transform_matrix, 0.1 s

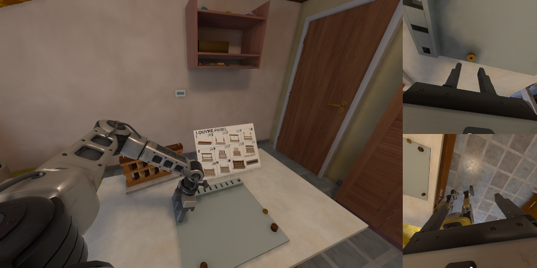R 320 -220 411, 0 0 -100, 0 -100 0, 110. L 338 359 57, -29 18 -94, -53 -85 0, 38. Base. Head 39 25. Camera 112 58 584, 70 57 -42, 63 -78 0
right matrix: 1.000 0.000 0.000 0.320 0.000 -1.000 0.001 -0.220 0.000 -0.001 -1.000 0.411; gripper: 0.110
left matrix: 0.797 -0.531 -0.289 0.338 -0.499 -0.847 0.183 0.359 -0.342 -0.002 -0.940 0.057; gripper: 0.038
base: 0.000 0.000 0.000
head: 0.681 0.435

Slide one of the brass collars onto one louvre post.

left matrix: 0.797 -0.531 -0.288 0.339 -0.499 -0.847 0.183 0.360 -0.342 -0.002 -0.940 0.053
